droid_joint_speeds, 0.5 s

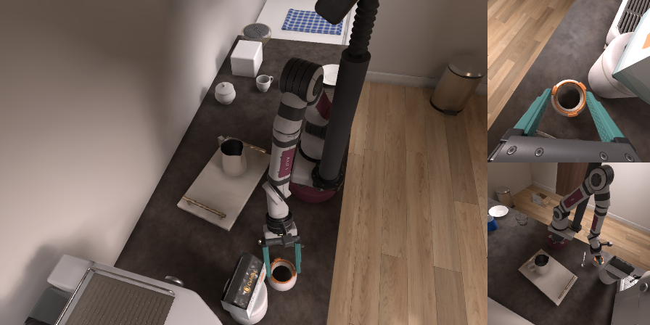R joints -72 26 142 116 26 13, 30 348 68, -19 47 -86, 93 37 0, 69. Camera -11 640 928, 23 -57 -79, -96 -28 -7

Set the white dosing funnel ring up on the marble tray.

[0.81, -0.34, -0.16, -2.30, 0.56, 0.78, 0.27]
